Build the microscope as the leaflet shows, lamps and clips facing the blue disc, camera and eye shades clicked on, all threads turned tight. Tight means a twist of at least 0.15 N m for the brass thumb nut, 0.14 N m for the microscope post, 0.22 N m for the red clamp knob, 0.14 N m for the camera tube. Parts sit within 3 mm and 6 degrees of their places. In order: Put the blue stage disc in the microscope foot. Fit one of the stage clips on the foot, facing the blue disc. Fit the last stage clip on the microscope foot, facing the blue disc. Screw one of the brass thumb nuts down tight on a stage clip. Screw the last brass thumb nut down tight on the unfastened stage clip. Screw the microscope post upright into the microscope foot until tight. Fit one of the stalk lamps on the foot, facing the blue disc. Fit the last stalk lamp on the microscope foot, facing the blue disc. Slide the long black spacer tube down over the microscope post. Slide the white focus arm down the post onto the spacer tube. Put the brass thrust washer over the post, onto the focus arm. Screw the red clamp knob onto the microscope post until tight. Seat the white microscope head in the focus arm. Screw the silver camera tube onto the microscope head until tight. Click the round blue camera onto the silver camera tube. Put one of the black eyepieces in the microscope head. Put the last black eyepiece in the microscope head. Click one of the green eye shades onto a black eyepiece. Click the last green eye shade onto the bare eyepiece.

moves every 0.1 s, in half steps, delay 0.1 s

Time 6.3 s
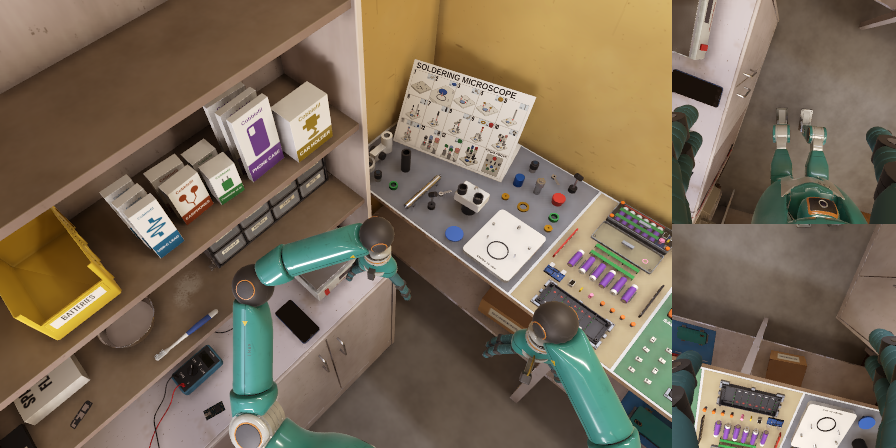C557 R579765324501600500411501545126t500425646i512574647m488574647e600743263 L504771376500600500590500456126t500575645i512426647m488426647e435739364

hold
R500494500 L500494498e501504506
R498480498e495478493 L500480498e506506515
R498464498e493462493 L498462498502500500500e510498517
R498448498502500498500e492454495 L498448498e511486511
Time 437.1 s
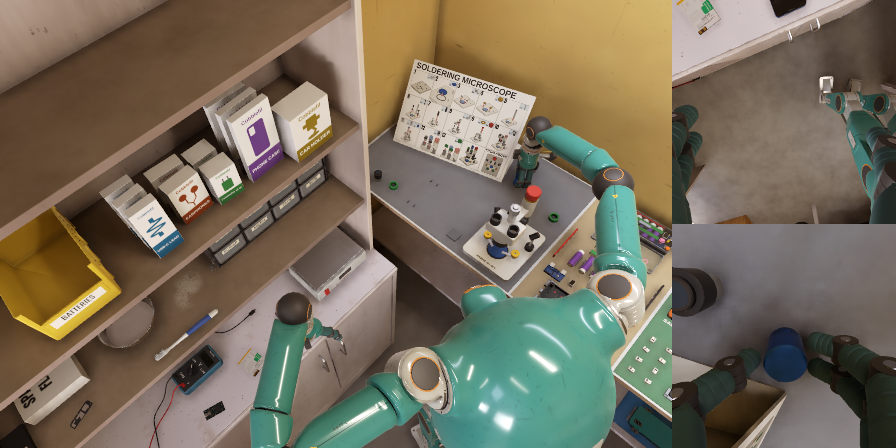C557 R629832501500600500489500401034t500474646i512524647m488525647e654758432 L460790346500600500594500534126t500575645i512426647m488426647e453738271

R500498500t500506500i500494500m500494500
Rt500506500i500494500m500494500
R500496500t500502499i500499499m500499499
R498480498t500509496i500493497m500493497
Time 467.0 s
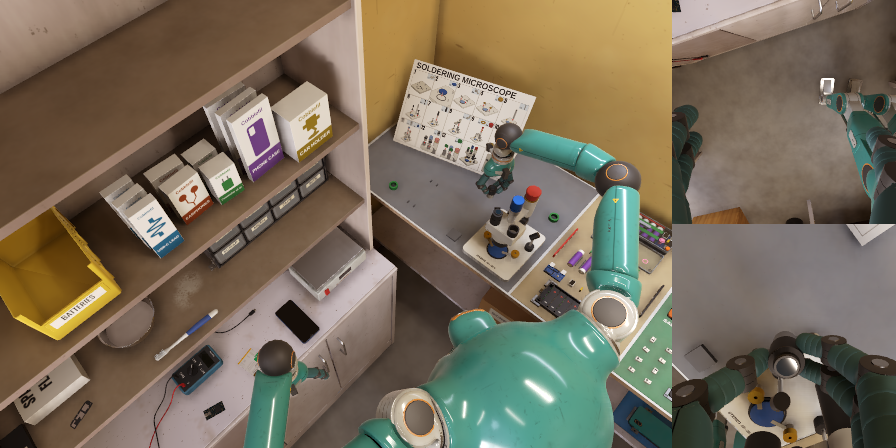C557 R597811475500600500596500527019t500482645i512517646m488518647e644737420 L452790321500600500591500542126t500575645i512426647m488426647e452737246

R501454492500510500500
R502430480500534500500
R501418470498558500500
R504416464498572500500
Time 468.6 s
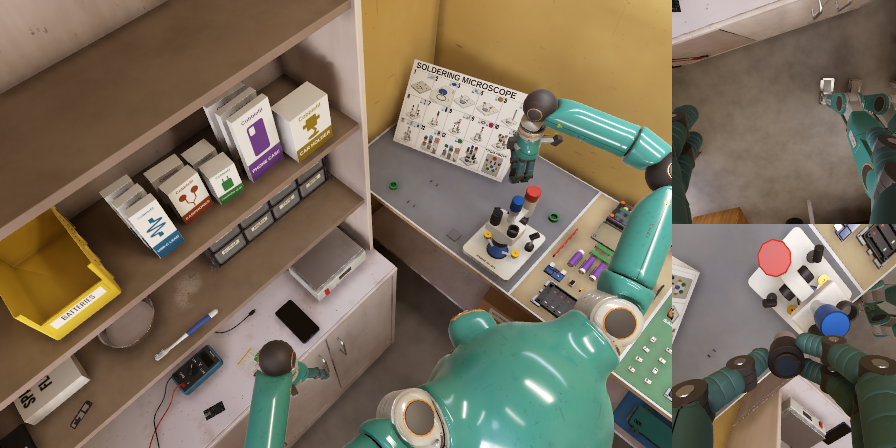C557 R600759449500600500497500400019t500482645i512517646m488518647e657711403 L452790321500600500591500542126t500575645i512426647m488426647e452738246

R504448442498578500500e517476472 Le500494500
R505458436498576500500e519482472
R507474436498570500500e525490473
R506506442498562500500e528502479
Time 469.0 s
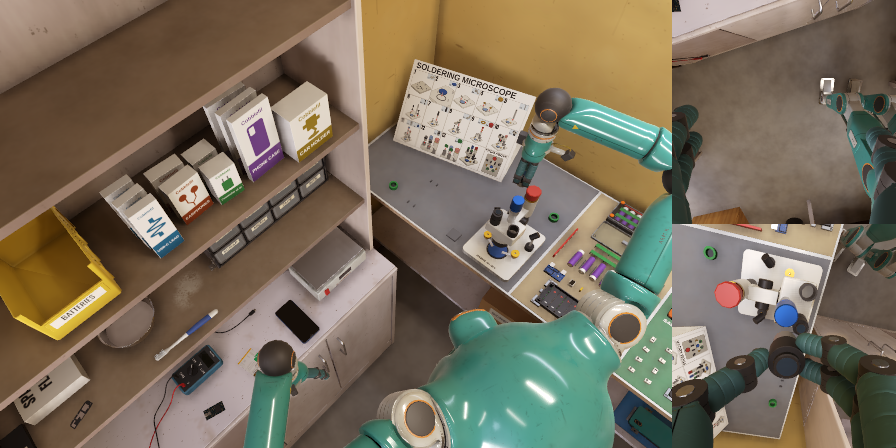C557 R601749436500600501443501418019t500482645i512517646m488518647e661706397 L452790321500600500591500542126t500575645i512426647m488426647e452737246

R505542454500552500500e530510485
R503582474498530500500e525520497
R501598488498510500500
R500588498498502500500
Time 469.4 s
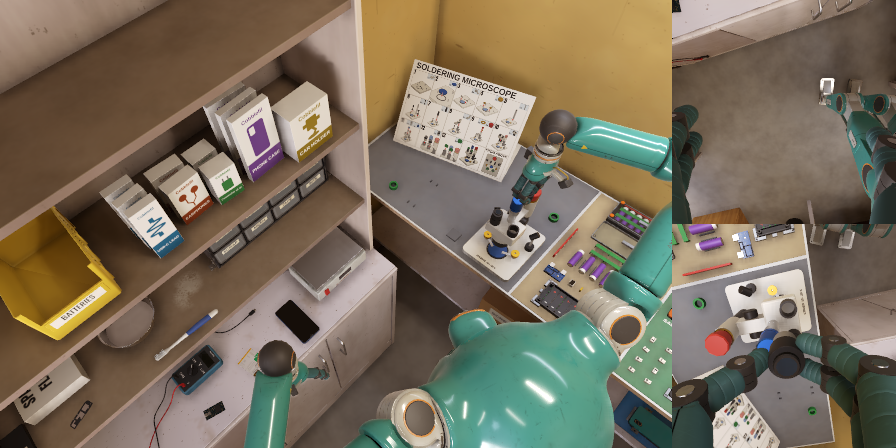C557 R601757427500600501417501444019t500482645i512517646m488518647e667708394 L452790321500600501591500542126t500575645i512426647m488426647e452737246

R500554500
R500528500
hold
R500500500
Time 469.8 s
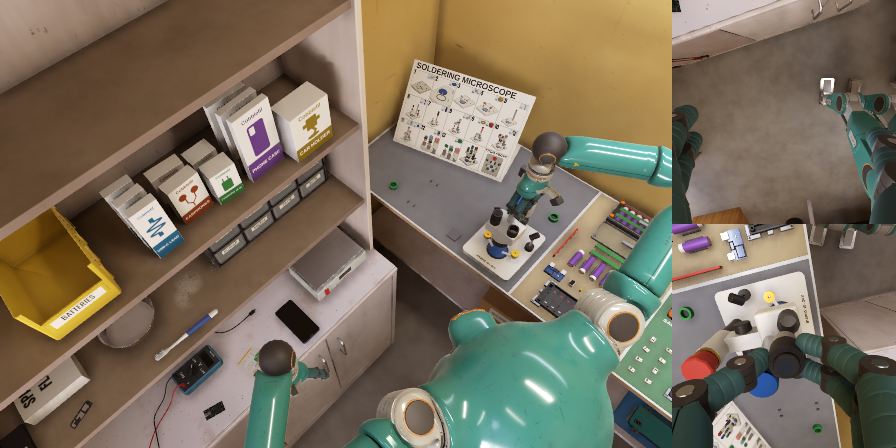C557 R602771426500600500417500445019t500482645i512517646m488518647e669712395 L452790321500600500591500542126t500575645i512426647m488426647e452737246

hold
R500502500
R498520500500500502500t500514495i500489496
R498540498498500504500
R498548498
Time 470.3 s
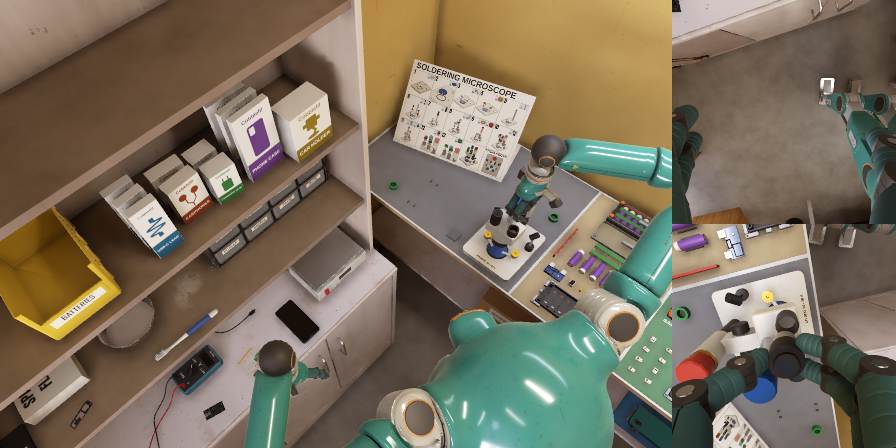C557 R601774426499600500417499445019t500482645i512517646m488518647e669712395 L452790321500600500591500542126t500575645i512426647m488426647e452737246

R498544500498500502500
R498526500
hold
hold
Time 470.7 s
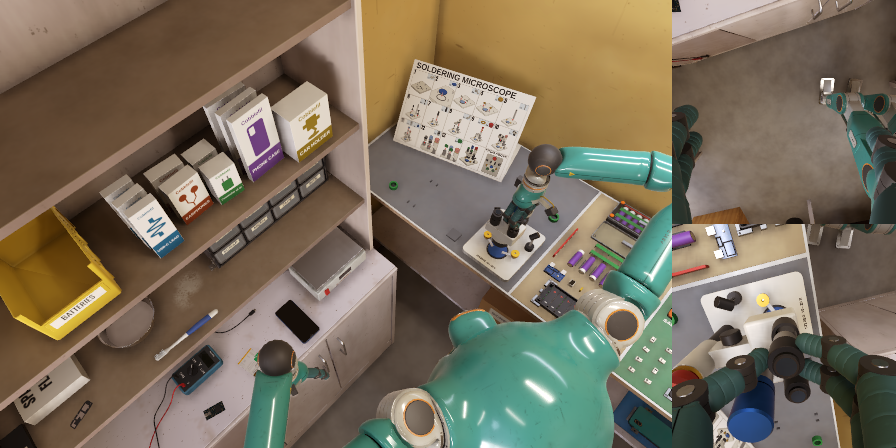C557 R601781426498600498417498445019t500482645i512517646m488517647e669715397 L452790321500600500591500542126t500575645i512426647m488426647e452737246

hold
R500502500
R500504500498500500500
R498506500
R498508500
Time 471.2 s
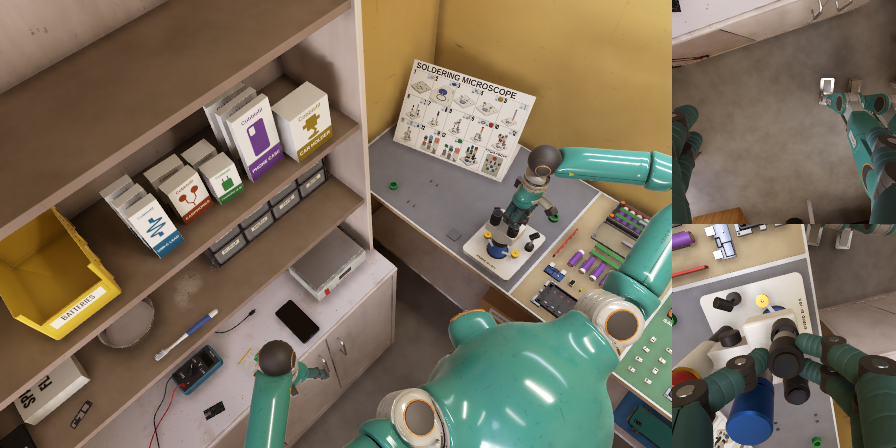C557 R601782426498600498417497445019t500482645i512517646m488517647e669715397 L452790321500600500591500542126t500575645i512426647m488426647e452737246

R500508500
R500508500
R500508500
R500508500
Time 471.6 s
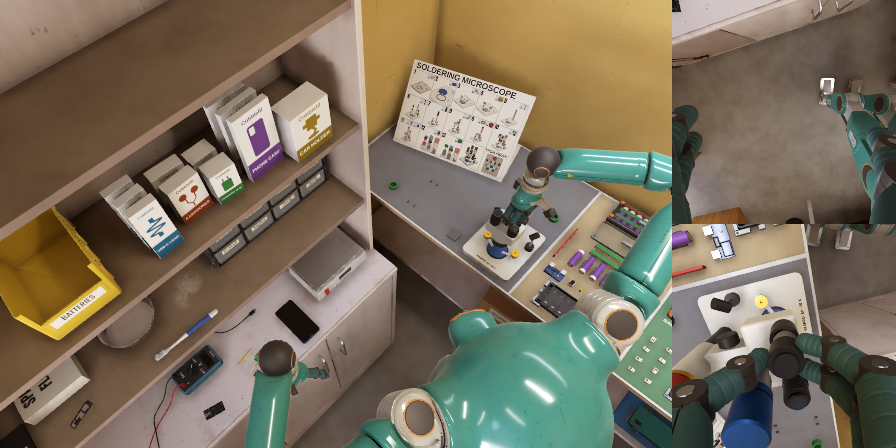C557 R601783426498600498417497445019t500482645i512517646m488517647e669715397 L452790321500600500591500542126t500575645i512426647m488426647e452737246

R500508500
R500508500
R500510500
R500510500e496496500
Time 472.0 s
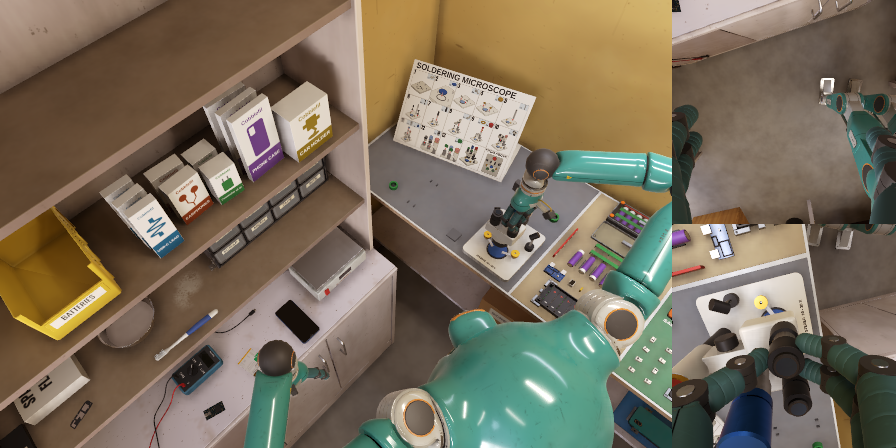C557 R601785426498600498417497445019t500482645i512517646m488517647e669716398 L452790321500600500591500542126t500575645i512426647m488426647e452737246

R500510500
R500510500
R502512500
R500510500
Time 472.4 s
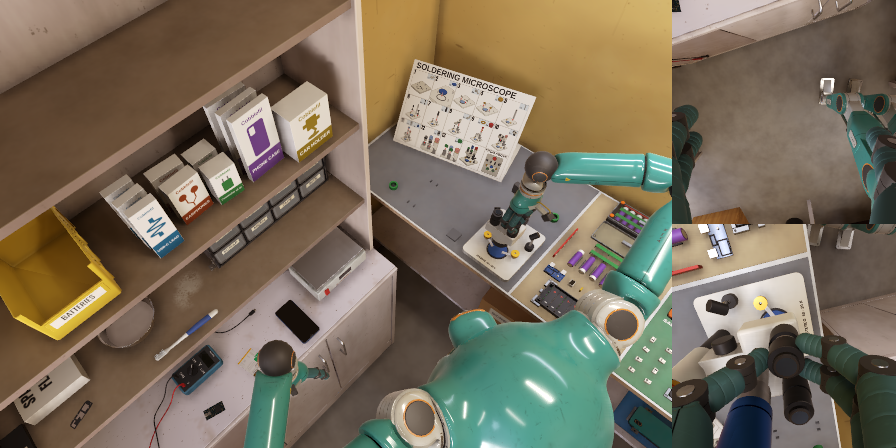C557 R601788426498600498417497445019t500482645i512517646m488517647e668715398 L452790321500600500591500542126t500575645i512426647m488426647e452737246

R500510500
R500510500
R500508500
hold
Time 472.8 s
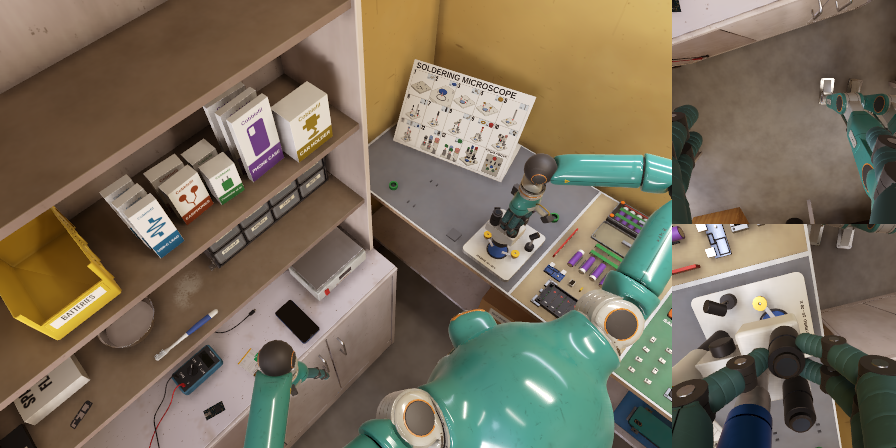C557 R600789426498600498417497445018t500482645i512517646m488517647e668716398 L452790321500600500591500542126t500575645i512426647m488426647e452737246

hold
Rt500507498i500494498m500493498
R502502500t500499500i500499500m500499500
Rt500498500i500502500m500501500
Rt500498500i500503500m500503500
Rt500497500i500504500m500504500
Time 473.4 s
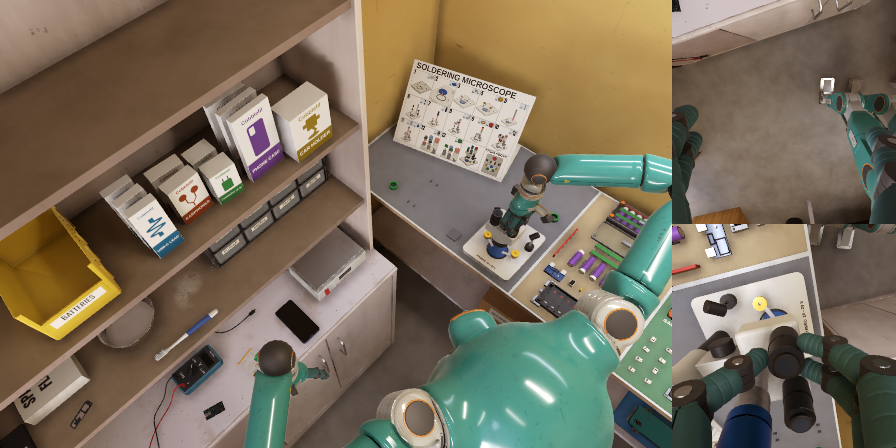C557 R601789426498600498417497445022t500479645i512519646m488519647e668716398 L452790321500600500591500542126t500575645i512426647m488426647e452737246

R500498500t500497500
R500480500
R500456500t500498500i500502500m500502500
R500428502i500502500
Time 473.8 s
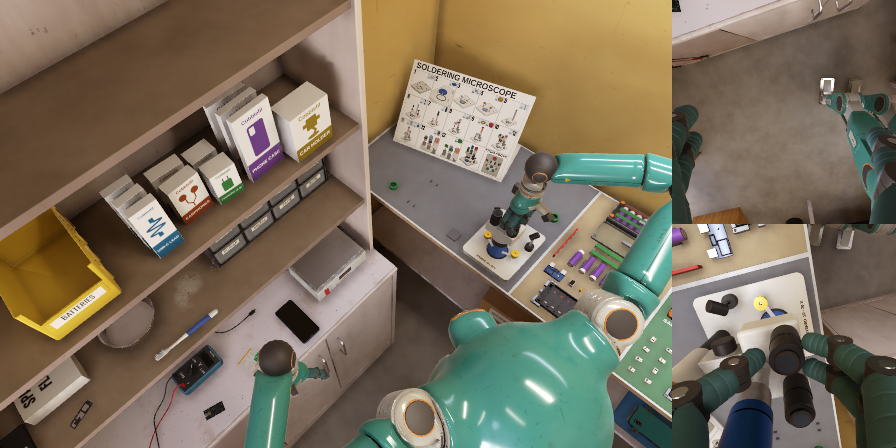C557 R601787426498600498417497445028t500477645i512522646m488522647e669716398 L452790321500600500591500542126t500575645i512426647m488426647e452737246

R498410504
R497408510
R496418518500500498500e483472494
R496438536
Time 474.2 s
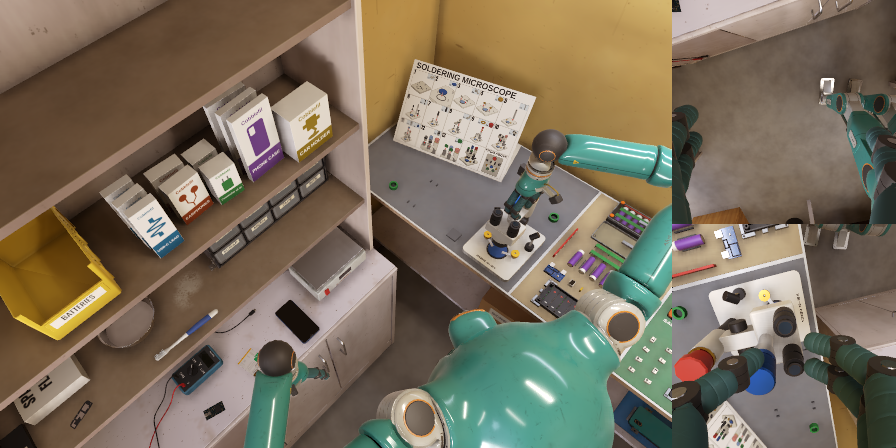C557 R601768427498600498417497445031t500476645i512523646m488524647e668712396 L452790321500600500591500542126t500575645i512426647m488426647e452737246

R496460552
R495488568t500499500
R494516578
R494540588
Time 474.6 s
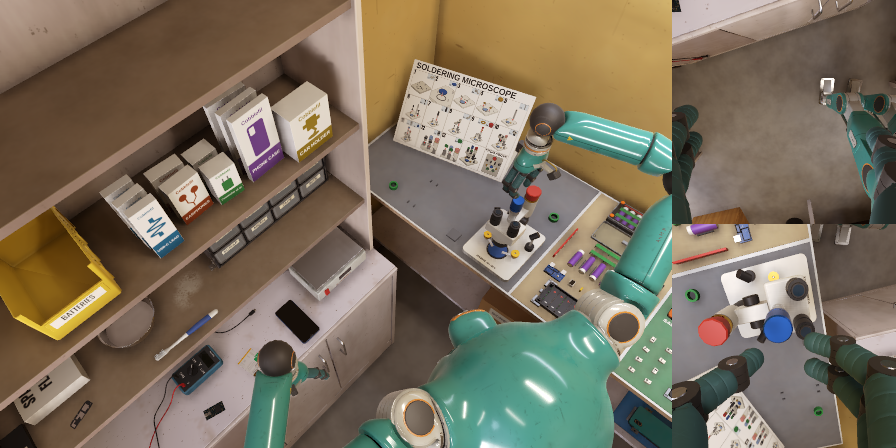C557 R600761440499600497417497445031t500475645i512524646m488524647e662709398 L452790321500600500591500542126t500575645i512426647m488426647e452737246

R494556590
R494568572
R497572550e475518523
R499562526
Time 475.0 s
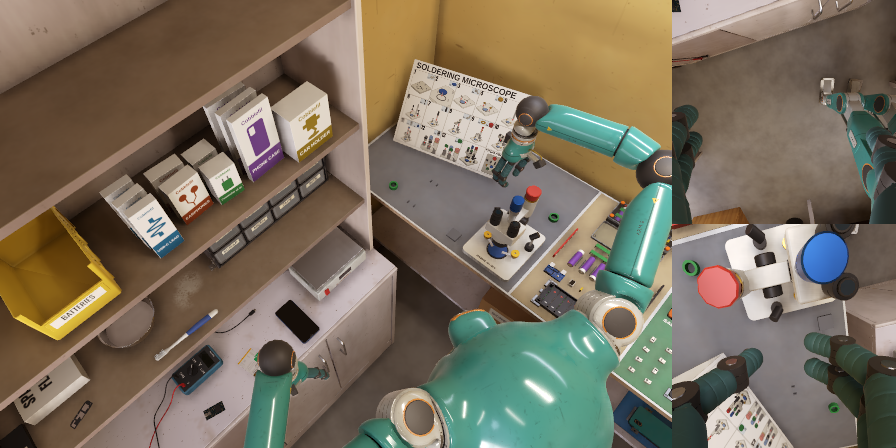C557 R599774456499600497417497445032t500475645i512524646m488524647e653713406 L452790321500600500591500542126t500575645i512426647m488426647e452737246

R499546508
R500526500
hold
hold
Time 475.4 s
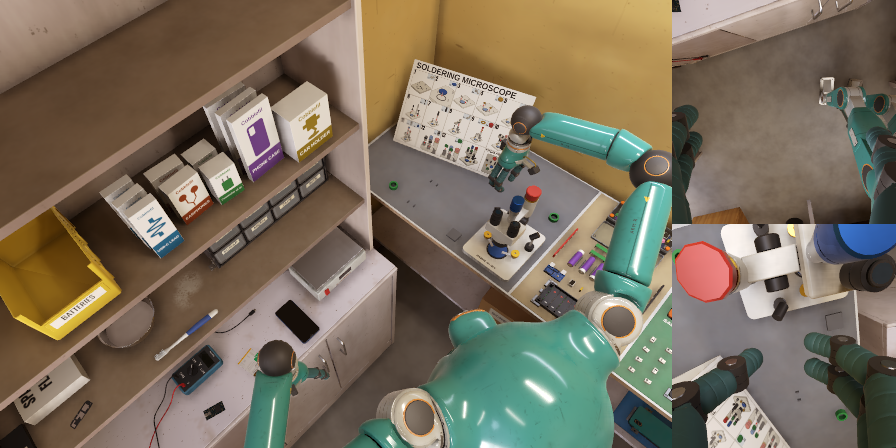C557 R599782459499600498417498445032t500475645i512524646m488524647e652715409 L452790321500600500591500542126t500575645i512426647m488426647e452737246

hold
B503502505
B511506518
B521512536
B530518551
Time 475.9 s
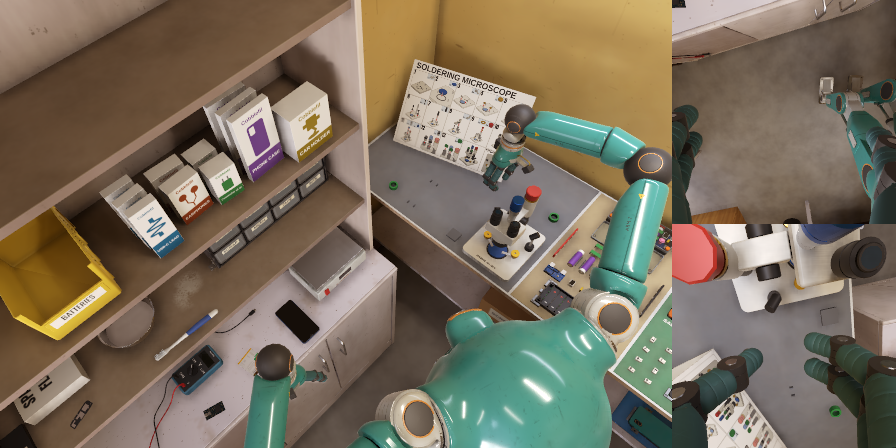C557 R592782461498600498419498442032t500475645i512524646m488524647e648715411 L450790318500600501589500545126t500575645i512426647m488426647e452737244

B535521559
B535521559
B531519553
B522513539
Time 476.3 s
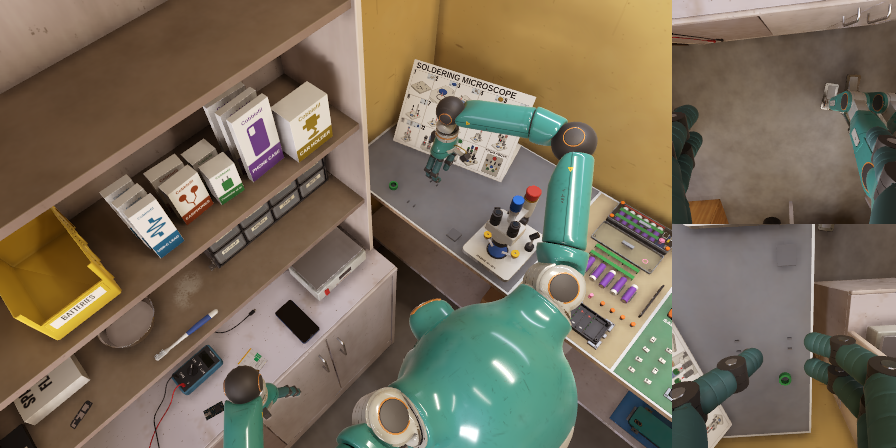C557 R550782472500600497430498429032t500475645i512524646m488524647e617715432 L435790307500600500580500560126t500575645i512426647m488426647e452737235

B512507521
hold
hold
hold
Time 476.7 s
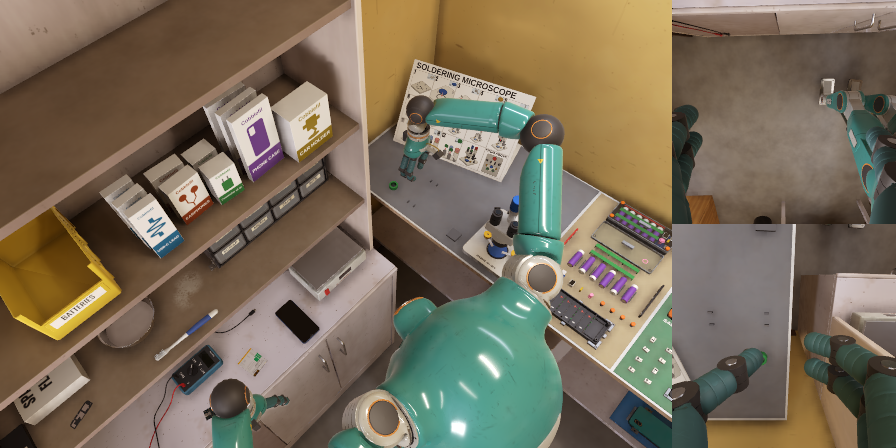C557 R537782474500600498434498425032t500475645i512524646m488524647e601715439 L432790302500600500577499564126t500575645i512426647m488426647e452737230

hold
hold
hold
hold
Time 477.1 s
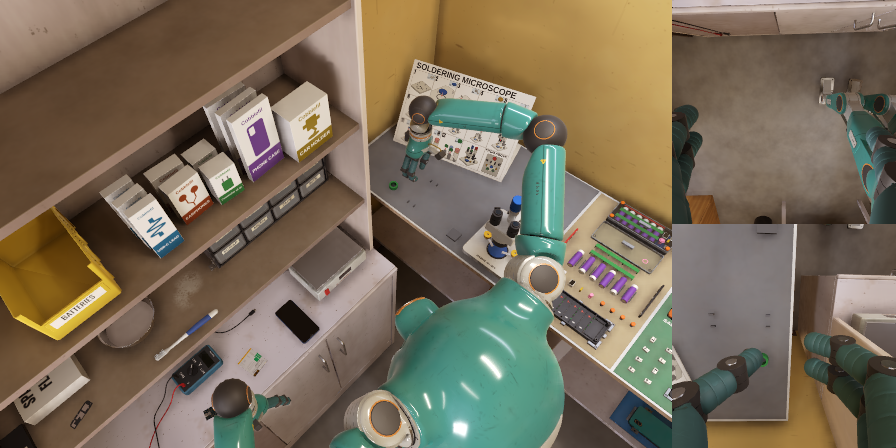C557 R538782474500600498434498425032t500475645i512524646m488524647e602715439 L432790303500600500577500564126t500575645i512426647m488426647e452737230

R502498500t500499500i500501500m500501499
R498490502t500498500i500503500m500503499
R495484508t500498500m500503500
R492502519500504500500
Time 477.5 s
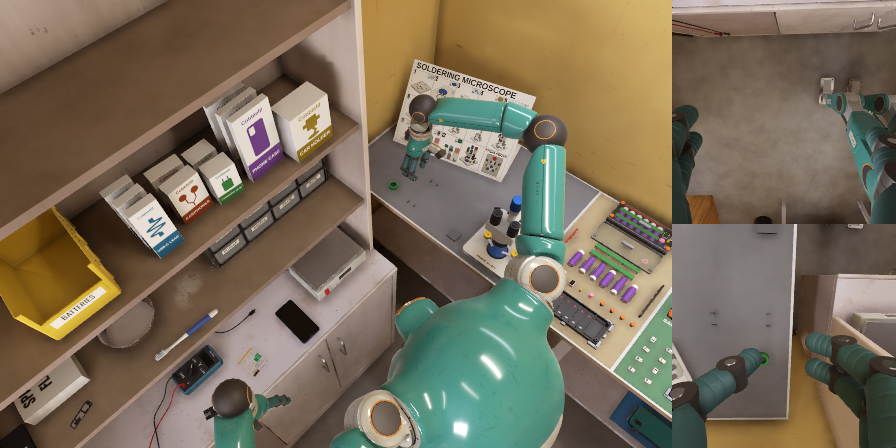C557 R537781474499600498434498425035t500473645i512525646m488525646e602715439 L432790302500600500577500564126t500575645i512426647m488426647e452737230

R487530531500510500500
R481560544500518500500
R476580554502528500500
R474590555502534498500
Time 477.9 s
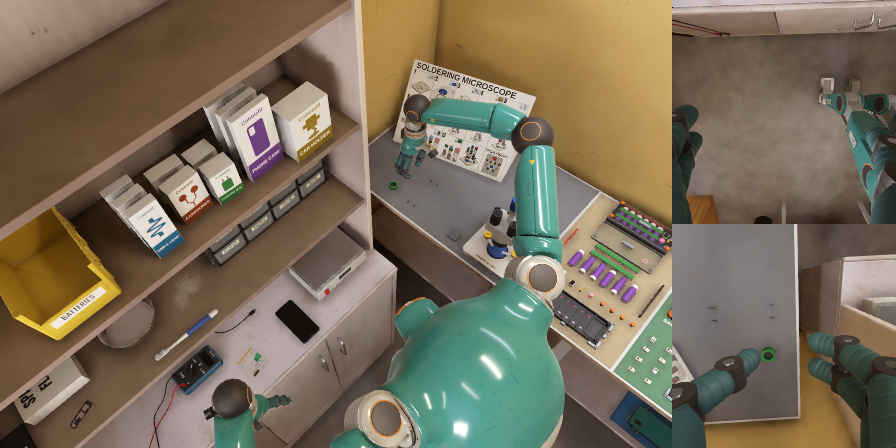C557 R534789482499600497426498432037t500473645i512526646m488526647e596718441 L432790302500600500577500564126t500575645i512426647m488426647e452737230

R474592555502538498500
R474594557502540500500
R474592557502540500500
R476588554502534500500
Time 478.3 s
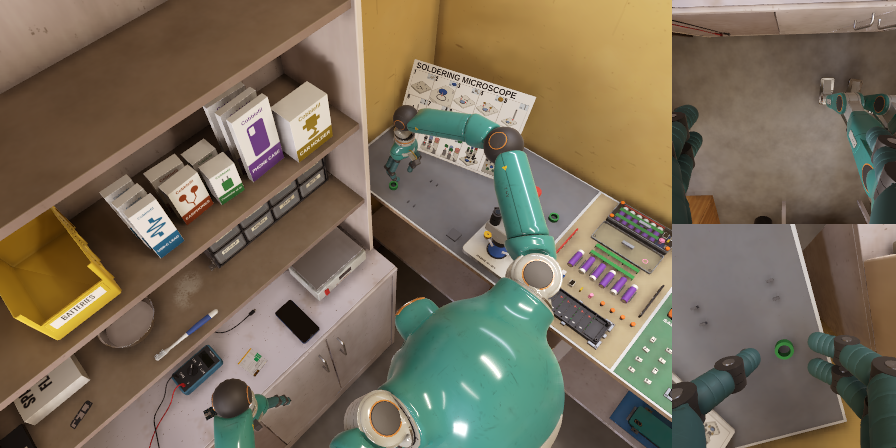C557 R529809494500600499410499456037t500473645i512526646m488526647e583730446 L432790302500600500577500564126t500575645i512426647m488426647e452737230

R479578546502528500500
R484560536502520500500
R489540523502510500500
R495518511502504500500
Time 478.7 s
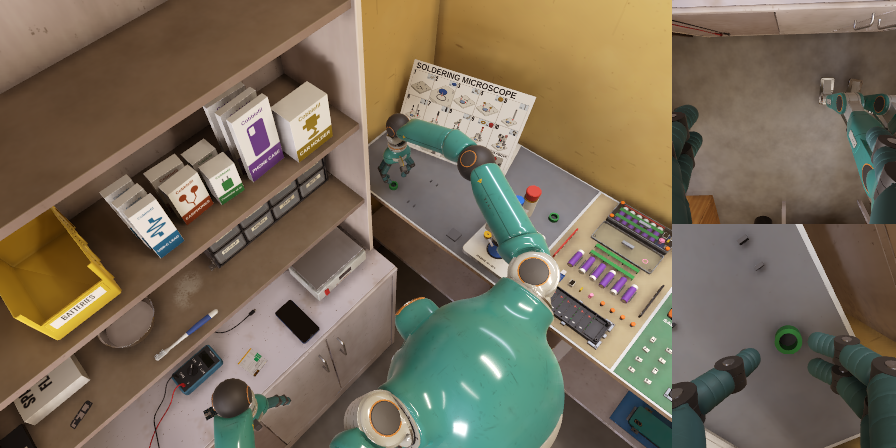C557 R524824503500600499404500474037t500473645i512526646m488526647e570746447 L432790303500600500577500564126t500575645i512426647m488426647e452737230

R498506504
hold
hold
R498512502
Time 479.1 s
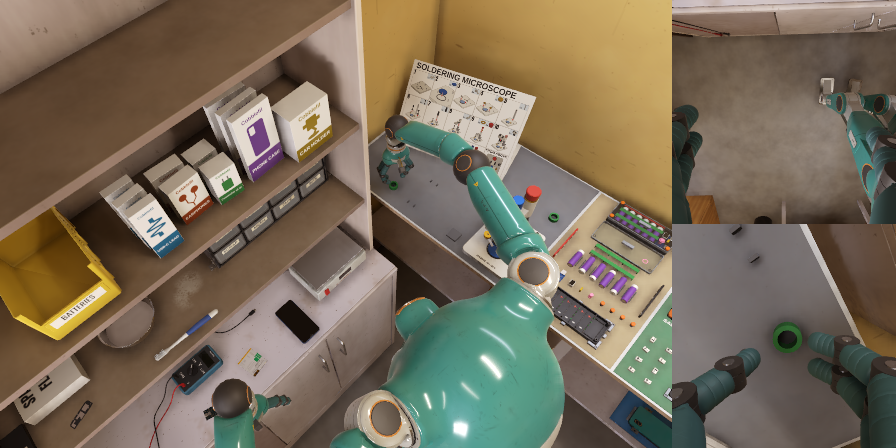C557 R524825504500600500403500474037t500473645i512526646m488526647e567750446 L432790302500600500577500564126t500575645i512426647m488426647e452737230

R498524504
R496538504
R498544502
R500538500
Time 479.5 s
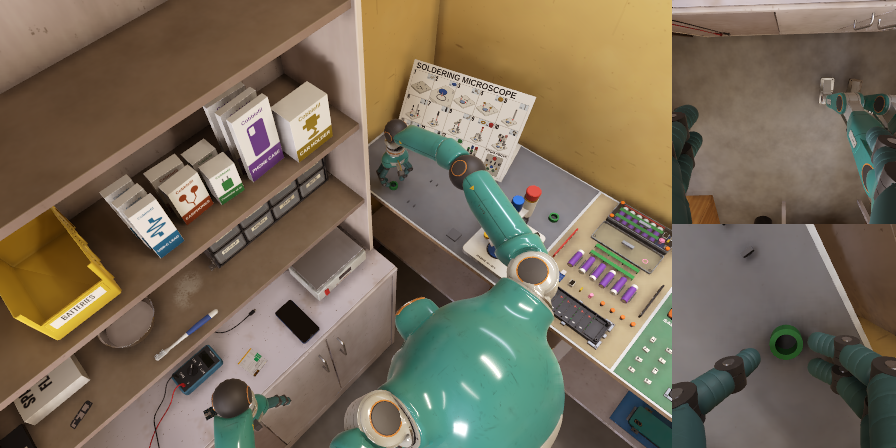C557 R523831505500600500403500474037t500473645i512526646m488526647e565754446 L432790302500600500577500564126t500575645i512426647m488426647e452737230

R500526500
R500514502502500500500
hold
R500500500
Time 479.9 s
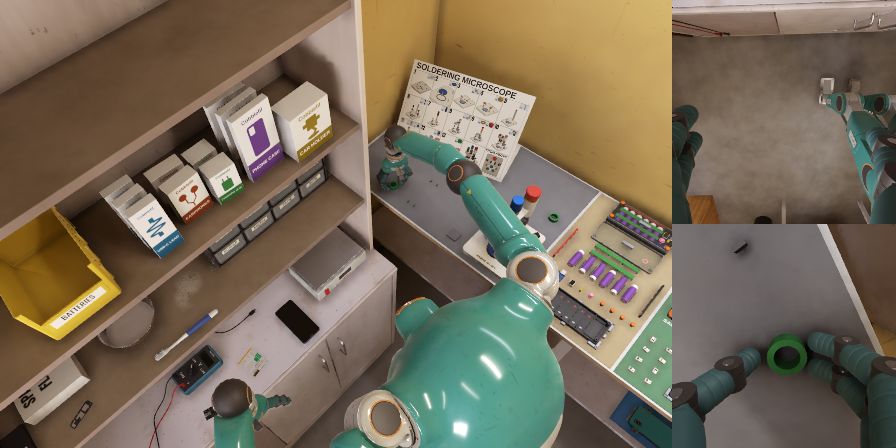C557 R523836505500600500403500474037t500473645i512526646m488526647e564759445 L432790302500600500577500564126t500575645i512426647m488426647e452737230

hold
Rt500503500i500496500m500496500
R498500500t500504500i500495500m500495500
Rt500504500m500495500
R498500498t500504500i500495500m500495500
Rt500504500i500495500m500495500
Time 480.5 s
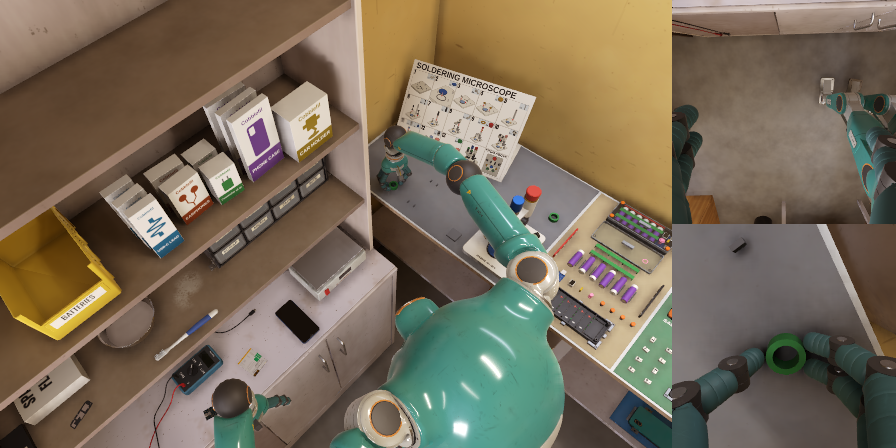C557 R523836505500600501403500474029t500476645i512522646m488522647e563758445 L432790302500600500577500564126t500575645i512426647m488426647e452737230

Rt500504500m500495500
R500496500t500499500i500501500m500498500
R498484500t500507498i500495498m500494498
R496466496t500516494i500488496m500489496
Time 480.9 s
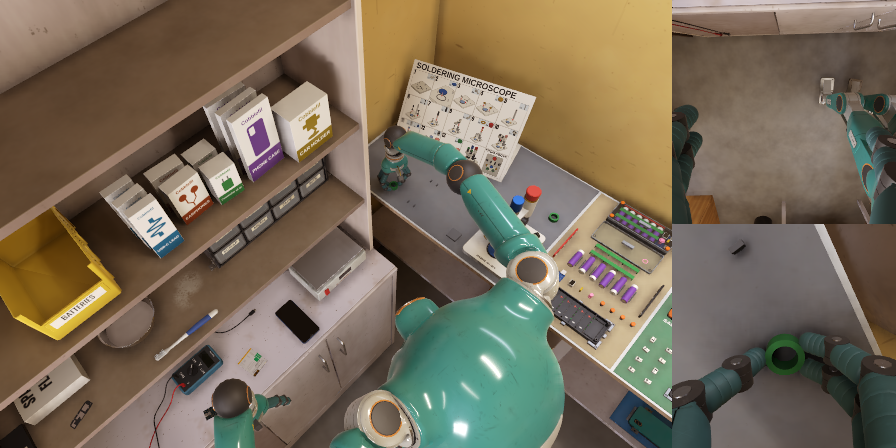C557 R523836505500600500403500474025t500478646i512520647m488519647e564758445 L432790302500600500577500564126t500575645i512426647m488426647e452737230

R492442481t500522491i500484494m500484494
R487422468m500484494
R485412456i500484494m500483493e524410499
R481408450e521414492
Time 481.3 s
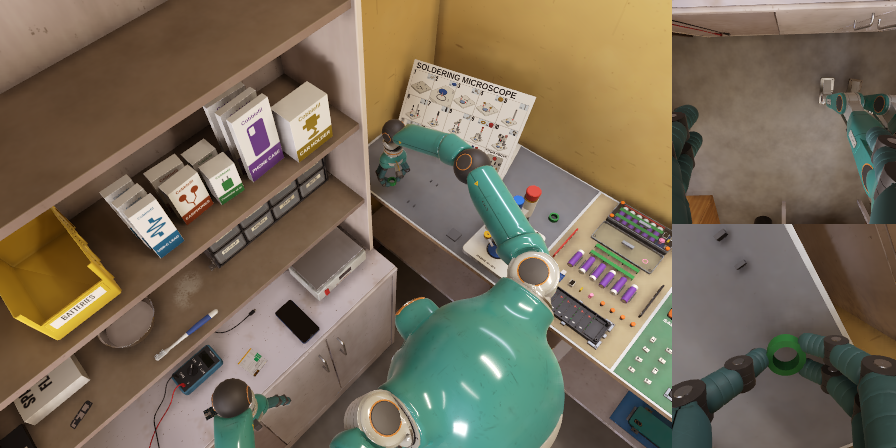C557 R521824501500600501403500474021t500480645i512519646m488518647e568747446 L432790303500600500577500564126t500575645i512426647m488426647e452737230

R478406445
R478410445
R481414450
R483424456
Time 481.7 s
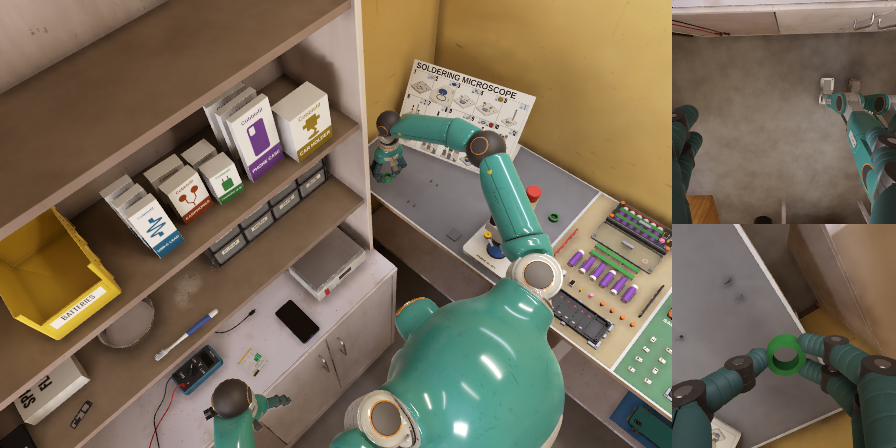C557 R517805490500600501403500474021t500480645i512519646m488518646e573729444 L432790302500600500577500564126t500575645i512426647m488426647e452737230

R486444466
R490462477
R495482489
hold
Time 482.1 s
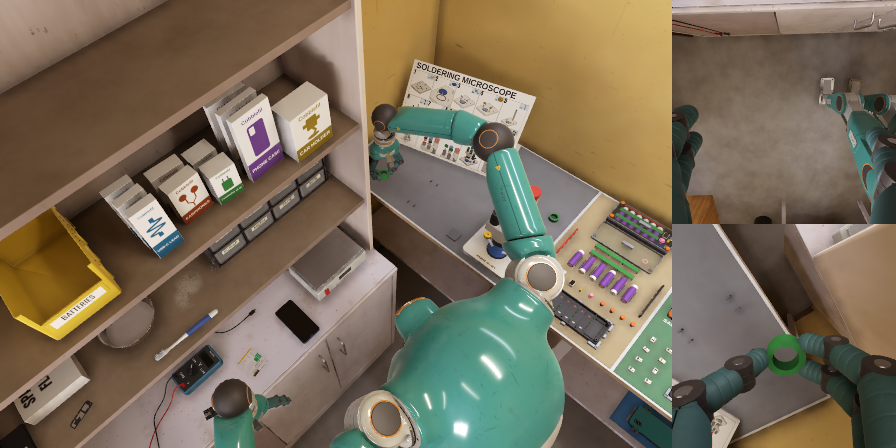C557 R514792482500600501403500475021t500480645i512519646m488518646e575721441 L432790302500600500577500564126t500575645i512426647m488426647e452737230

hold
hold
B497499496
B490497483
